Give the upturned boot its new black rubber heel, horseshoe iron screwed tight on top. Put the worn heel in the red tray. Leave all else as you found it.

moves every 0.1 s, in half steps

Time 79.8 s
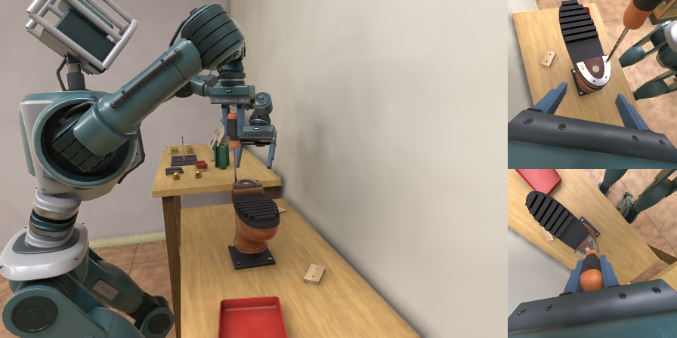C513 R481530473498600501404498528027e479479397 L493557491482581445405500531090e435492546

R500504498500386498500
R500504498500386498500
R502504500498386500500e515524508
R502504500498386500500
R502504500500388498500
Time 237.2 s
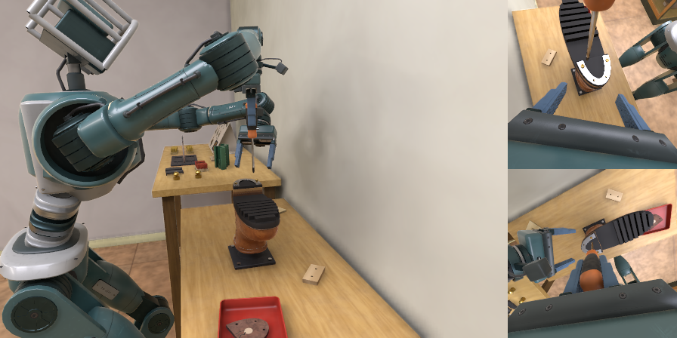C513 R493523476500600500513499401027e484488404 L493557492482582445405499530090e436524555

R512506502500402500500e501500504
R510508502500420500500e500498502
R504506501500446500500e502502502
R502504500500466500500
R500502500500484500500
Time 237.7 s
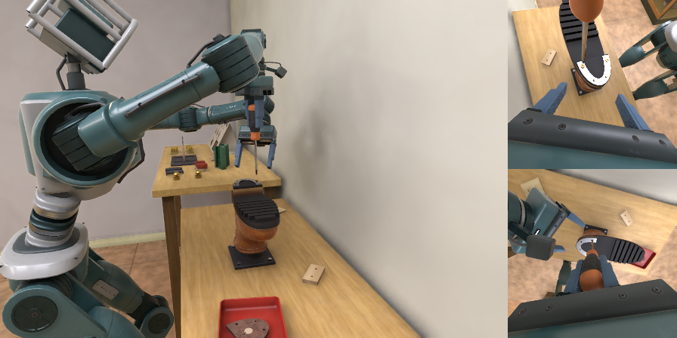C513 R495525476500600499563499422027e485489404 L493557491482582445405499530090e436524555

hold
hold
hold
R500510500
R500518500
R502520500
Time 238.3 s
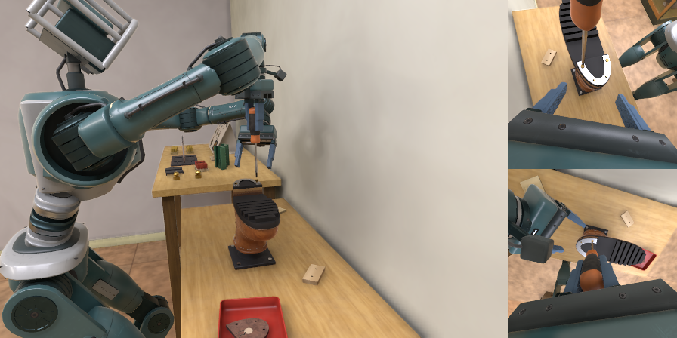C513 R495527477500600499563499422027e486490404 L493557492482582445405499530090e436524555

R500514498
R500510498
R500508500500506500500
R500506500498546500500
R502506502498588500500e492484499
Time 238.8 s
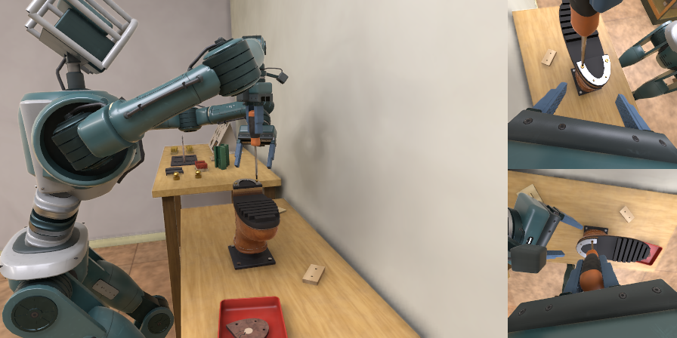C513 R495529476500600499546499411027e486491404 L493557492482582445405499530090e436524555

R502506500498612502500
R502506500500618500500
R500506500500618500500e489480496
R500504500500616500500
R502504500498616500500
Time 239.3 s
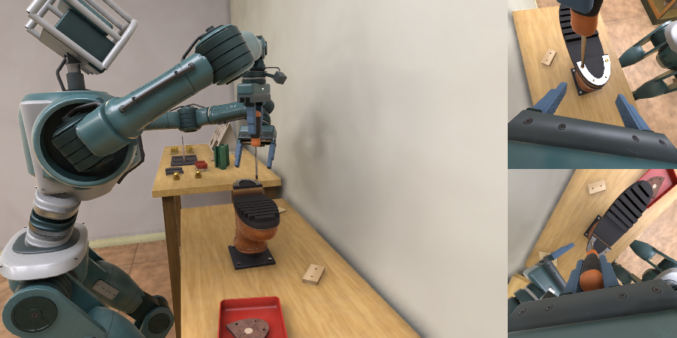C513 R495529476500600500456500410027e483485403 L493557491482582445405499530090e436524555

R502504500498616500500e488478500
R502504500500618500500
R500504500500618500500
R502504500500618500500e484474501
R500504500498618500500
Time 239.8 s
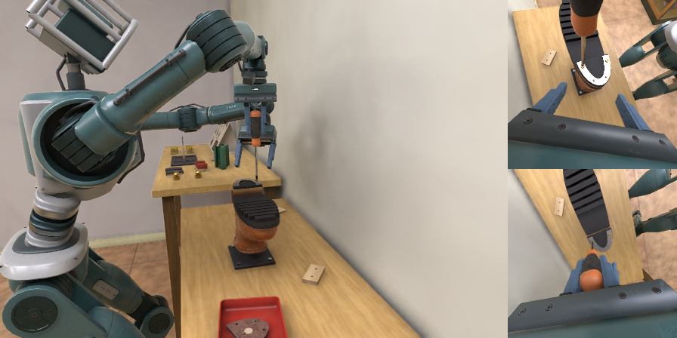C513 R495529476499600501400499504027e480480402 L493557491482582445405499530090e436524555

R500504500498616500500
R500504500500616500500e480472503
R500504498500616500500
R500504500500616500500
R500504500498616500500e477472510
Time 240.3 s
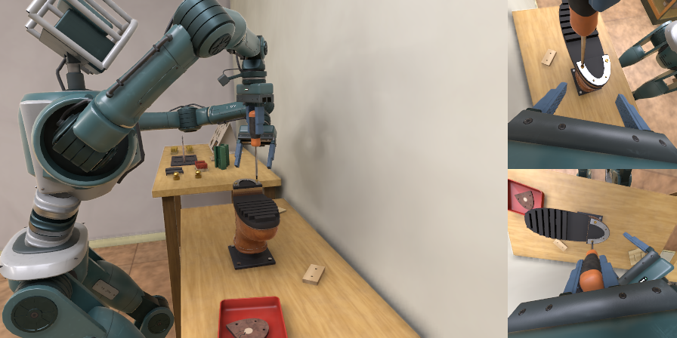C513 R495529476500600501453499588027e475473403 L493557491482582445405499530090e436524555

R500504500498618500500
R500504500500616500500
R500504500500616500500
R500504502500616500500e483484511
R500502502498616500500e495496507
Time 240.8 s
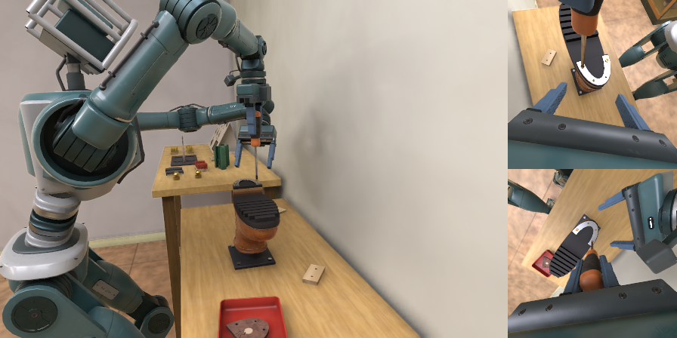C513 R495529476501600500553499585027e469466405 L493557491482582445405499530090e436524555

R502504502500616502500e502502502
R502504500500610502500e500498502
R500502500500570500500
R500502500500528498500
hold
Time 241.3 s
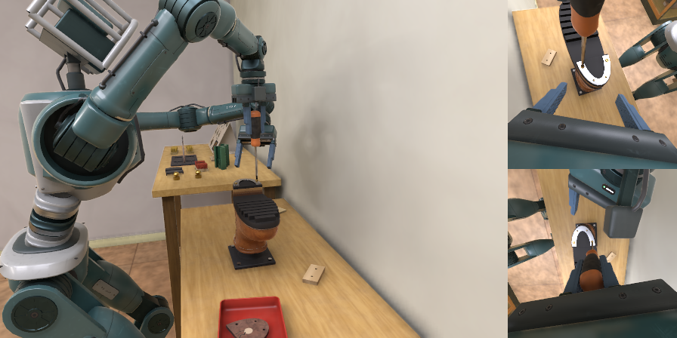C513 R495529476501600500593499538027e469466406 L493557492482582445405499530090e436524555

R502502500500500500500
hold
hold
R500496500
R500492500500492500500
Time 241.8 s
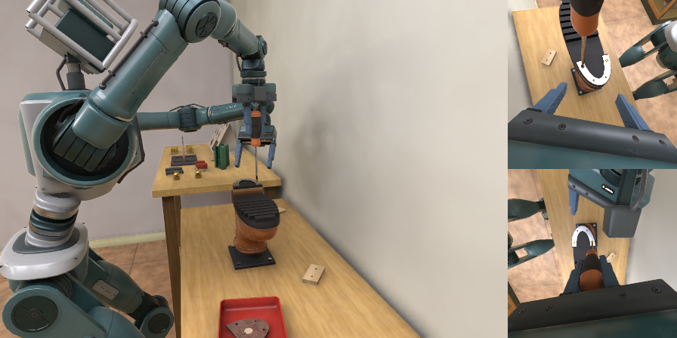C513 R495529476500600500592500538027e469466406 L493557492482582445405499530090e436524555

R500492500500452498500
R500496500500410498500
R500500500500388500500
R500500500500386500500
R500500500500386500500
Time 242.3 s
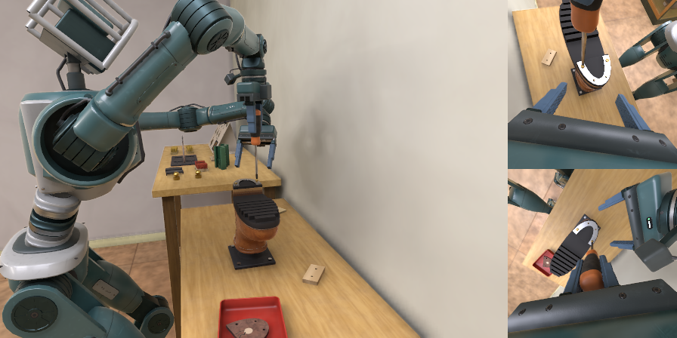C513 R495528476501600500534499594027e474471404 L493557492482582445405499530090e436524555

R500498500500384500500
R500500500500384500500e519526493
R502500500502384500500
R500500500502384500500
R500500500500382500500
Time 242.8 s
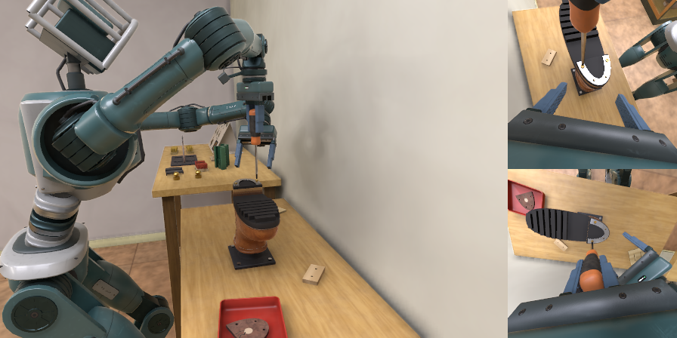C513 R495528476500600501436499576027e479479402 L493557491482582445405499530090e436524555

R500500500500384498500e512520502
R500500502502384500500
R500500500500384500500
R500500500500384500500
R500500500500384500500e510518502
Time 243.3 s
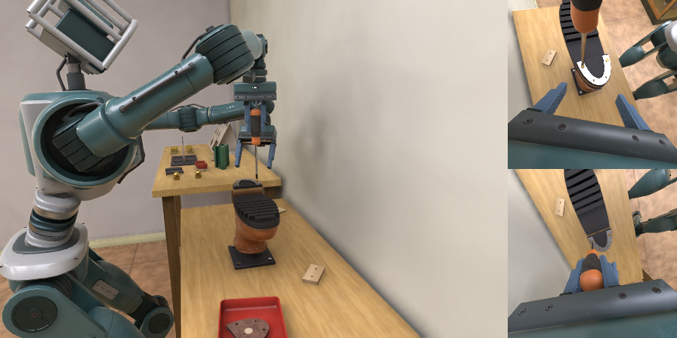C513 R495528476499600500402499482027e483485403 L493557492482582445405499530090e436524555

R500500500500384500500
R500500502500384500500
R498500502500384500500
R498500500502384500500e507514503
R498500500502384500500
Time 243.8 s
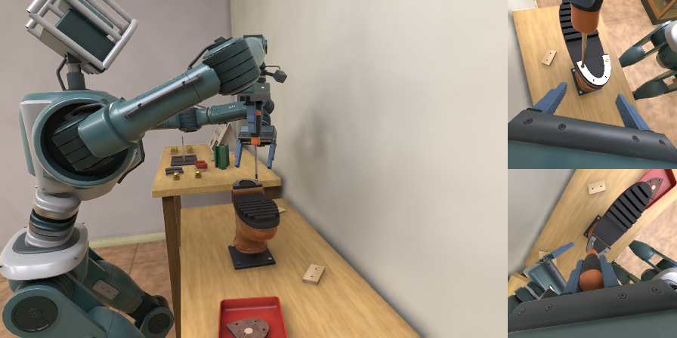C513 R495528476499600500466499406027e486490404 L493557492482582445405499530090e436524555

R500500500500384500500
R500502500500388500500
R500508500500406500500e502504500
R500510500500440500500e495490495
R500506500500508500500e493484495
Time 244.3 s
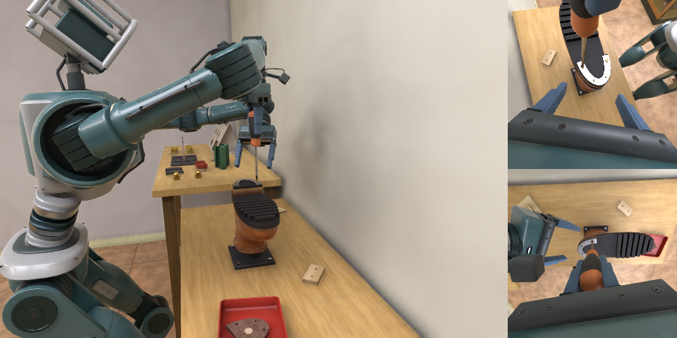C513 R495529476500600499540500408027e486492404 L493557491482582445405499530090e436524555

R500504500500572500500e493486497
R500504500500604500500
R500504500500612500500
R502504500498614500500e491482497
R502504500498614502500
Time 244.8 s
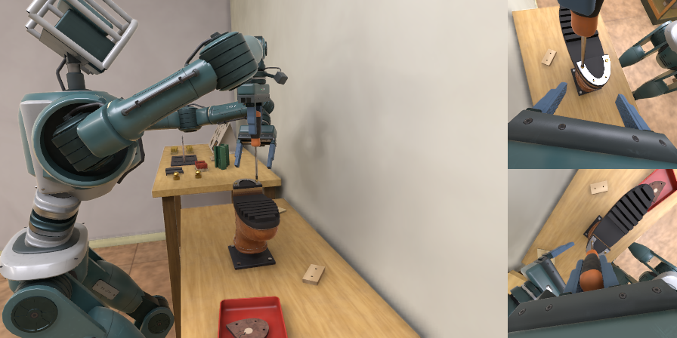C513 R495529476499600500451499413027e485488403 L493557491482582445405499530090e436524555

R502504500500614500500e489478496
R500504500500614500500
R500504500500614500500
R500504500498612500500e486476498
R500504500498612500500
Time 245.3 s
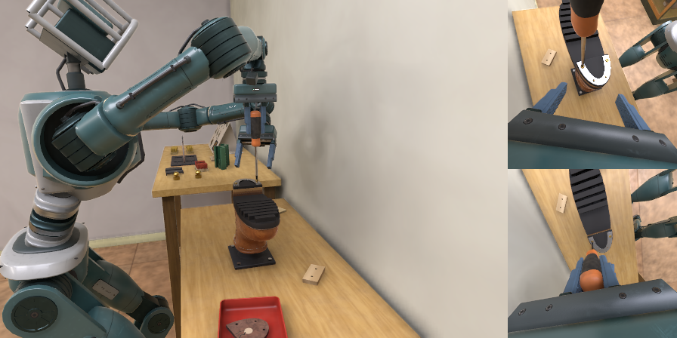C513 R495529476499600500400499494027e482482402 L493557491482582445405499530090e436524555

R500504500500614500500
R502504498500612500500
R502504498500612500500
R500504500498612500500
R500504500498614500500
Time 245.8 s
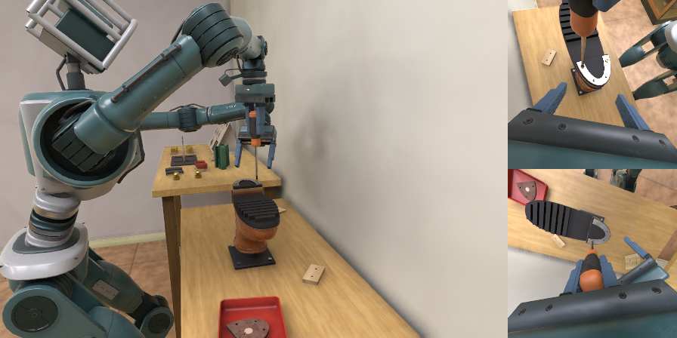C513 R495529476500600501441499581027e478477402 L493557491482582445405499530090e436524555

R500504500498614500500
R500504500500614500500
R500504500500612500500e477470508
R500504500498612500500
R500504500498612500500
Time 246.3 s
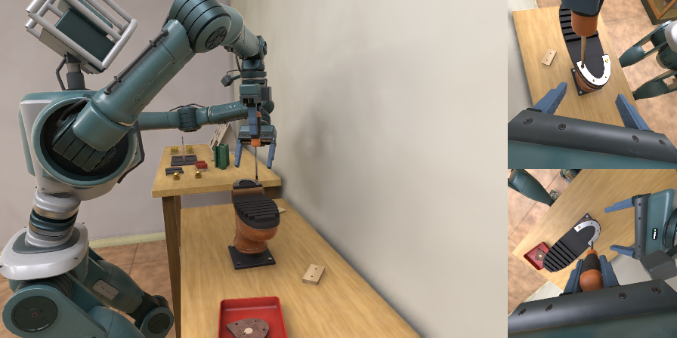C513 R495529476501600500537499593027e473471404 L493557491482582445405499530090e436524555

R500504500500612500500
R500504500500612500500
R500504500500606500500
R500504502498568500500
R500504500498528500500
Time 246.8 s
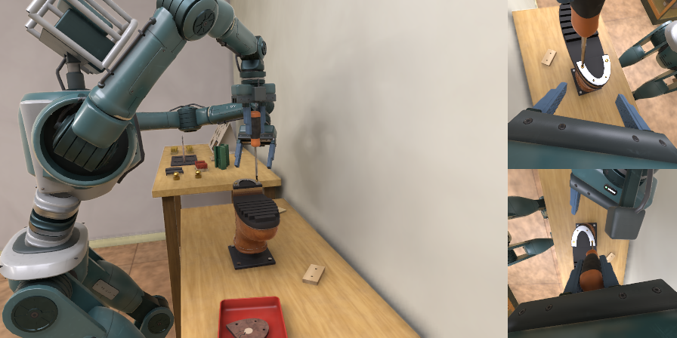C513 R495529476501600500592499539027e468465406 L493557491482582445405499530090e436524555

R502504500500506500500
hold
R500502500
R500496500
R500492500500492500500
R500492500500452500500
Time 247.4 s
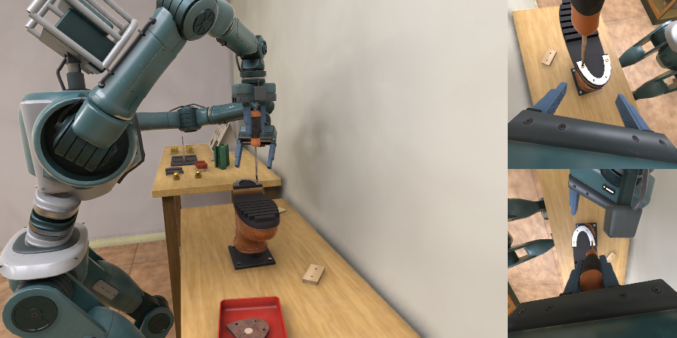C513 R495529476501600500592499539027e468465406 L493557492482582445405499530090e436524555

R500496500500410500500
R502500500500388500500
R500500500500384500500
R500500500502384500500
R500500500502386500500
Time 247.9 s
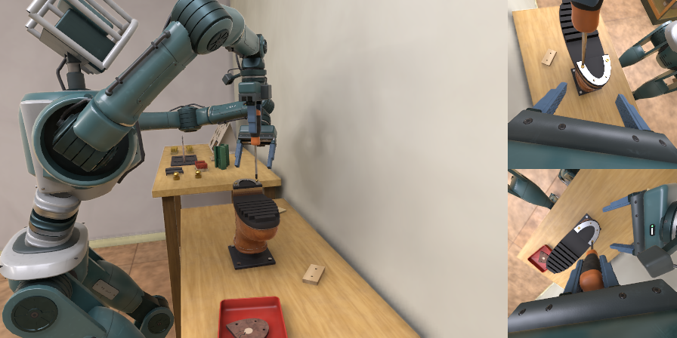C513 R495528476500600500523500597027e474472403 L493557492482582445405499530090e436524555

R500500500500384498500e517524493
R500500500500384498500
R500500500500384500500
R502500500500386500500
R500500500500384500500e514522500
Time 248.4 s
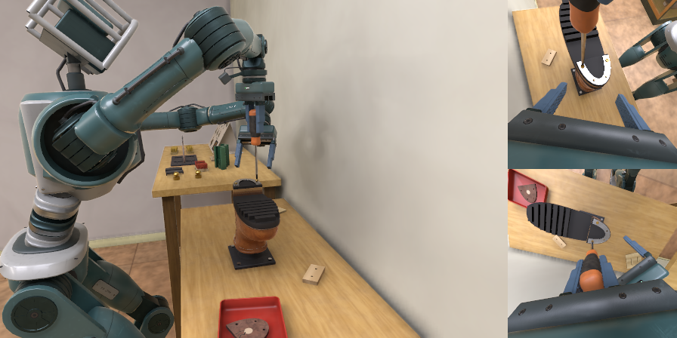C513 R495528476500600500435500576027e480479402 L493557492482582445405499530090e436524555

R500500502500384500500
R500500502502384500500
R500500500502384500500
R500500500500384500500e510518502
R500500500500384500500
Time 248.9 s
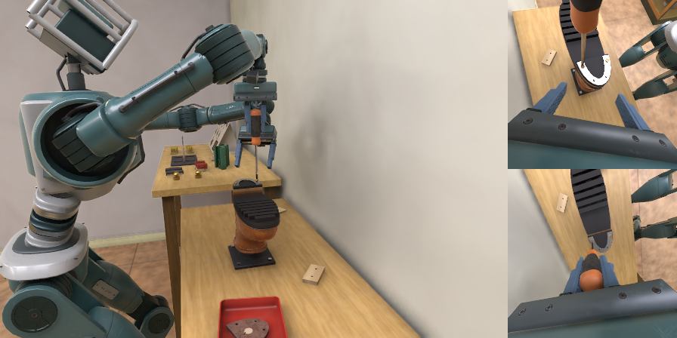C513 R495528476499600500404499473027e483485403 L493557491482582445405499530090e436524555

R498500502500382500500
R500500500500384500500
R500500500500384500500e509516505
R498500500500384500500
R498502500500384500500
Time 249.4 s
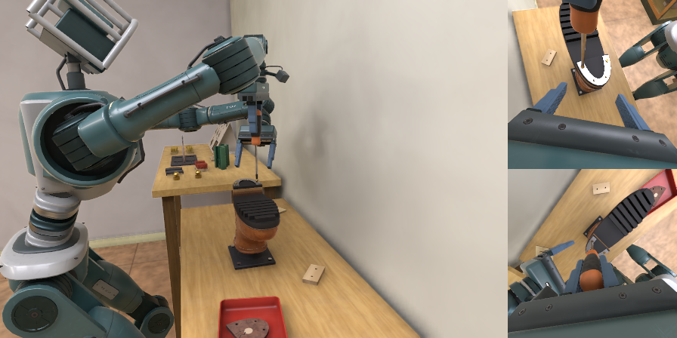C513 R495528476499600499476499403027e486490404 L493557491482582445405499530090e436524555

R498504500500388500500
R500506500500406500500
R500508500502438500500
R500508500500508500500e497496496
R500506500500572500500e493484495
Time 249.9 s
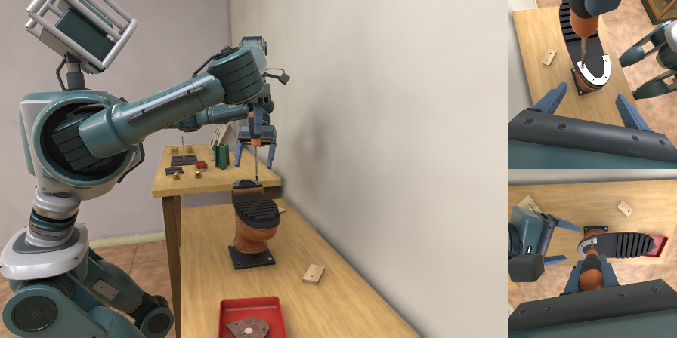C513 R495529476500600500535500406027e487494404 L493557491482582445405499530090e436524555

R500506500498604500500
R502506500498612500500
R502504500500614502500
R502504500500614500500e491480495
R500504500498614500500
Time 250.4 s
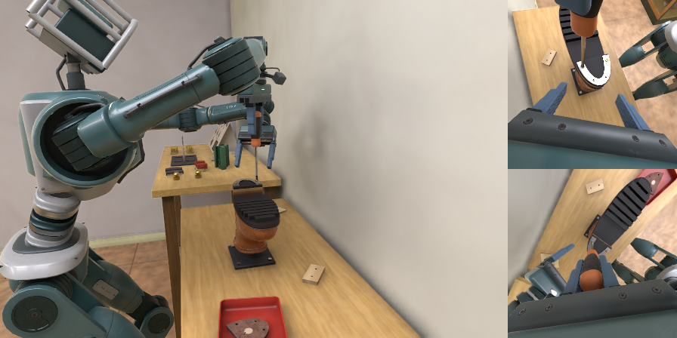C513 R495529476499600500443500418027e485489403 L493557491482582445405499530090e436524555

R500504500498614500500
R500504498500614500500e489480496
R502504498500614500500
R502504500498614500500
R502504500498612500500e486476500
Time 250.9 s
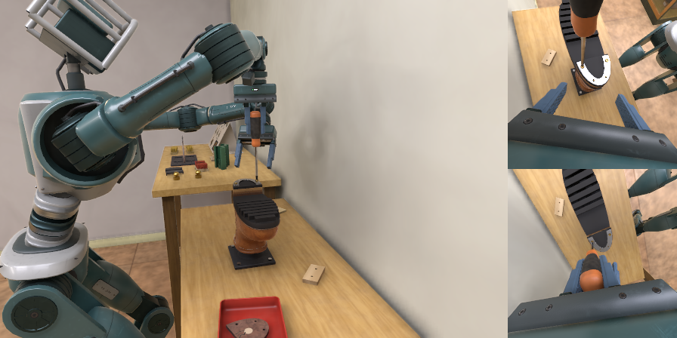C513 R495529476499600501400499504027e483484402 L493557491482582445405499530090e436524555

R500504498498612500500
R500504498500614500500
R500504498498614500500
R500504500498614500500e482472503
R500504500498612500500
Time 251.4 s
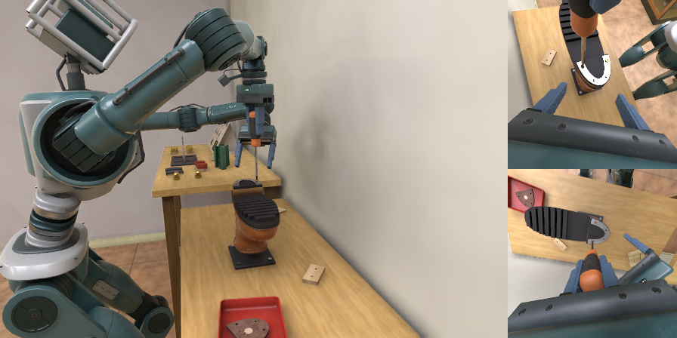C513 R495529476500600501450499586027e479478402 L493557492482582445405499530090e436524555

R500504500498614500500
R500504500500612500500e479472505
R500504500500612500500
R500504500500612500500
R500504500498612500500
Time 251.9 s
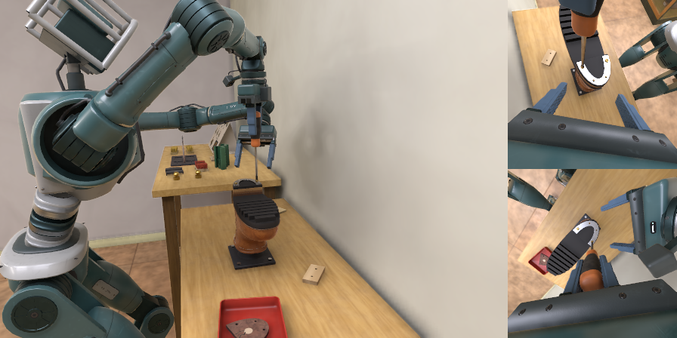C513 R495529476501600501546499589027e474471404 L493557491482582445405499530090e436524555

R500504500498612500500e474470514
R500504500500606500500
R500504500500568500500
R502504500500528500500
hold
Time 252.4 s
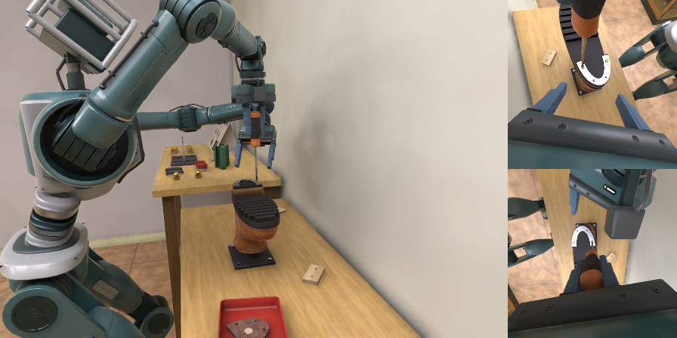C513 R495530476501600500592499538027e469466406 L493557491482582445405499530090e436524555

hold
R500498500
R500492500500492500500
R500492500500454500500
R502494500500412500500
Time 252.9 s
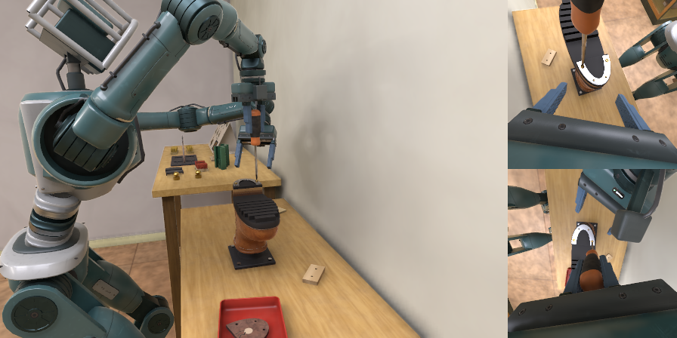C513 R495528476501600500582499557027e470467405 L493557492482582445405499530090e436524555

R502500500500388500500
R500500500500384500500e522526488
R500500500500384500500
R500500500500384500500
R502500500502384500500
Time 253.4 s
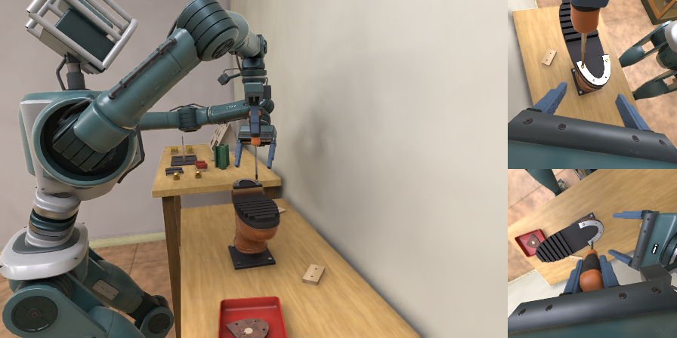C513 R495528476500600500492500600027e476474403 L493557492482582445405499530090e436524555

R500500500502386500500e517524493
R500500500500384500500
R500500500500384498500
R500500502502384500500
R500500500502384500500e512522500
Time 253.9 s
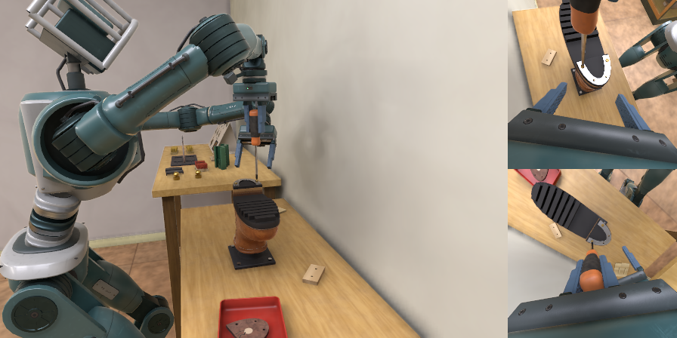C513 R495528476499600501410499544027e481481402 L493557491482582445405499530090e436524555

R500500500500384500500
R500500500500384498500
R500500500500384500500
R500500500500384500500e510518502
R500500502500384500500
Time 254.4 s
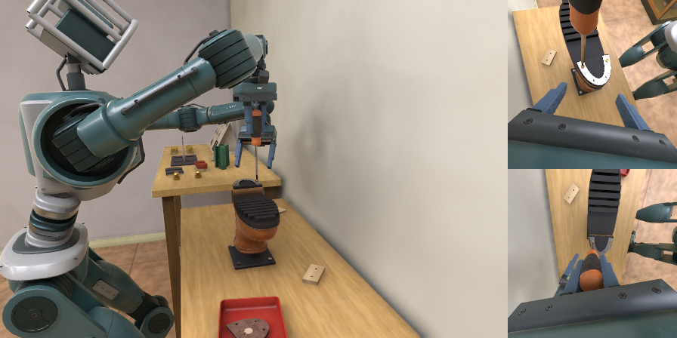C513 R495528476499600500417499444027e484487403 L493557491482582445405499530090e436524555

R498500502500384500500
R498500500500384500500
R500500500500384500500e507516503
R500500500502384500500
R498502500500388500500
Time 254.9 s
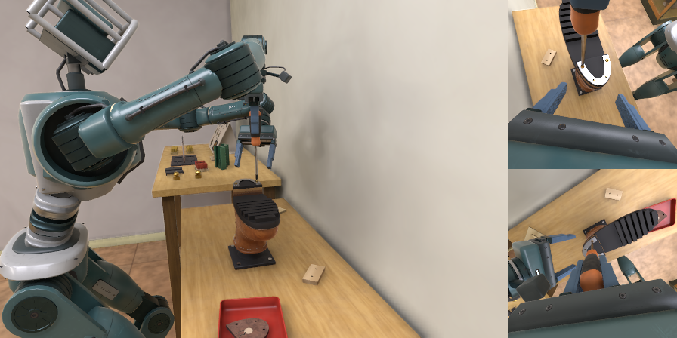C513 R495528477500600500496500400027e486492404 L493557491482582445405499530090e436524555

R500506500500406500500
R500510500500438500500
R500508500500508500500e499498496
R500506500500572500500e495486495
R500506500498606500500
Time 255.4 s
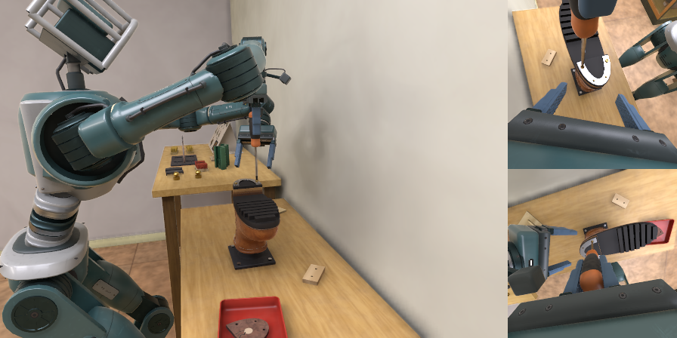C513 R495529476500600500510500400027e487493404 L493557491482582445405499530090e436524555

R502506500498612500500
R502506500500614500500
R502506500500614500500e491480493
R502504500500614500500
R500504500498614500500
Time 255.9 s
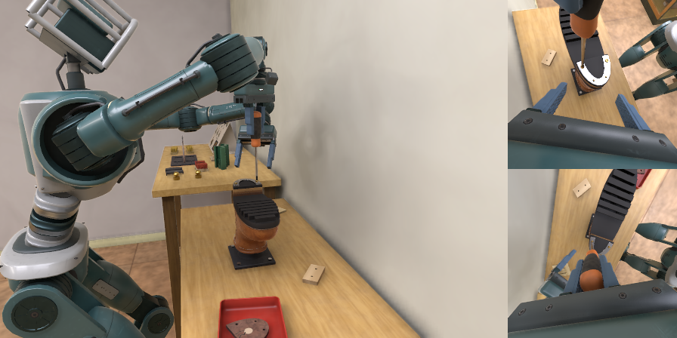C513 R495529476499600500428500431027e485489403 L493557491482582445405499530090e436524555

R500504500498614500500
R500504498500614500500e487478496
R502504498500614500500
R502504498500614500500
R500504500498614500500
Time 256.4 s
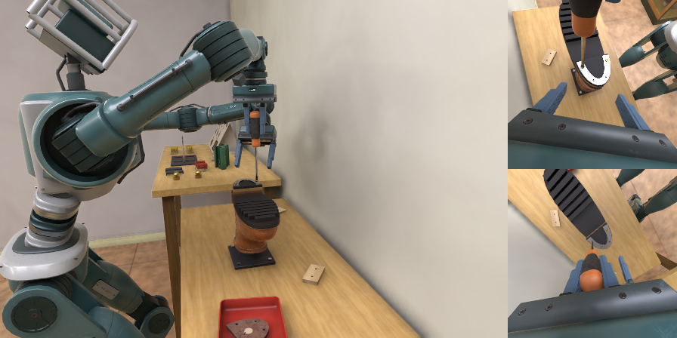C513 R495529476499600501406499533027e482484402 L493557492482582445405499530090e436524555

R500504500498614500500e484472501
R500504500498614500500
R500504500498614500500
R500504500500614500500
R500504498500612500500e482472503
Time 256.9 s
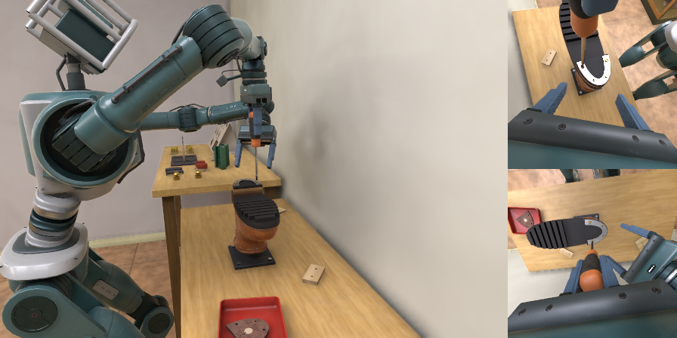C513 R495530476500600501478499598027e479478402 L493557491482582445405499530090e436524555

R500504500500612500500
R500504500498612500500
R500504500498614502500
R500504500500614502500e475472510
R500504500500614500500
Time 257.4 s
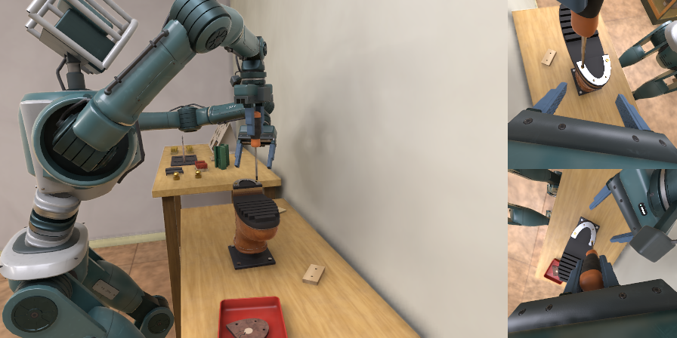C513 R495530476501600501570499571027e473471404 L493557491482582445405499530090e436524555

R500504502498604500500
R500504502498568500500
R502504500500528500500
hold
hold
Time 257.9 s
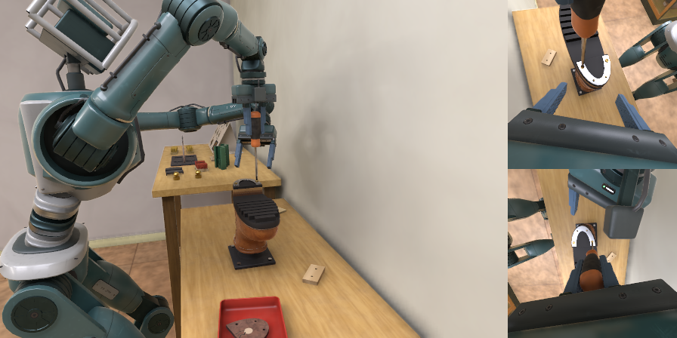C513 R495530476501600500593499538027e470467405 L493557491482582445405499530090e436524555

R500498500
R500492500500492500500
R500492500500454500500
R500494500500412500500
R502500500500390500500
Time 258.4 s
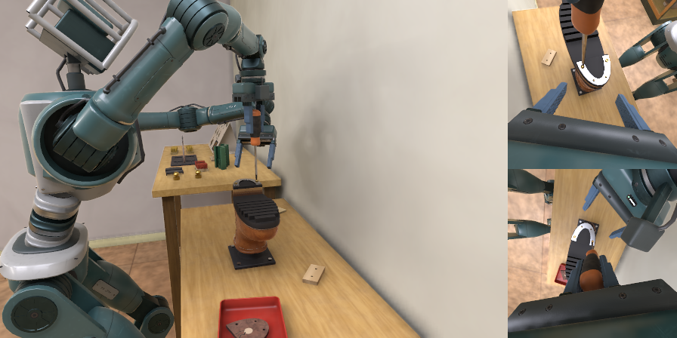C513 R495528476500600500569500573027e472469404 L493557491482582445405499530090e436524555

R502500500502384500500e521524491
R500500500502384498500
R500500500500384498500
R500500500500384500500
R500500500500386500500
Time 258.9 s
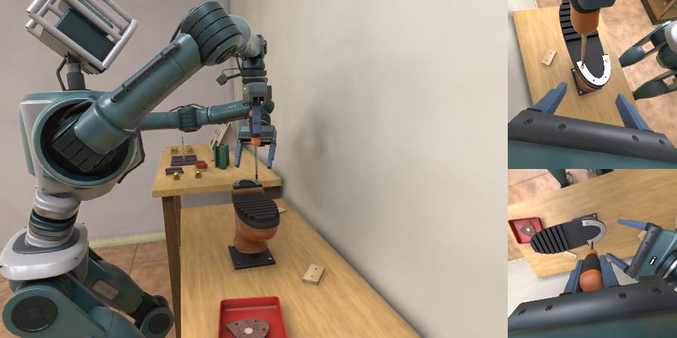C513 R495528476500600501472499596027e478476403 L493557492482582445405499530090e436524555

R500500500502386500500
R500500500500384500500e514522500
R502500500500384500500
R500500502500384500500
R500500500502384500500
